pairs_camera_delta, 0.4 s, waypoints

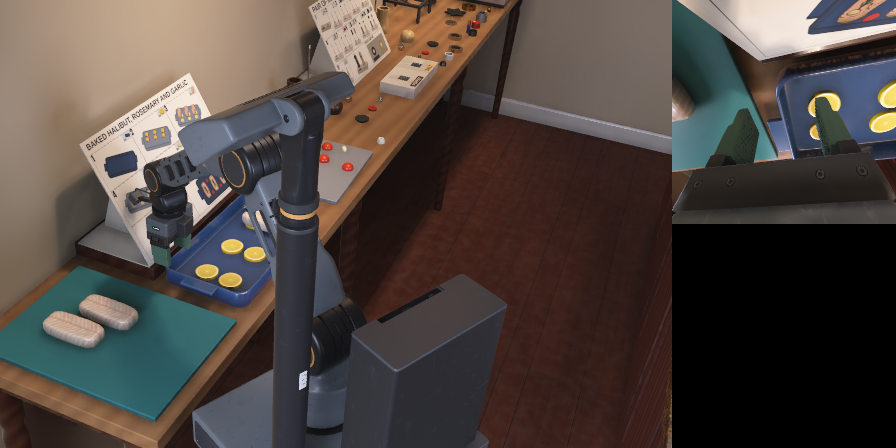R -351 56 1694, -6 82 57, 42 -49 76, 63. Base. Camera 1993, 6 -82 -56

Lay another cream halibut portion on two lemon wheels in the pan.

position x=-103 y=+72 z=-99 rotation rx=+0.0 ry=-0.4 rz=-0.3 | base forward=+0 left=+0 turn_left=+0.0
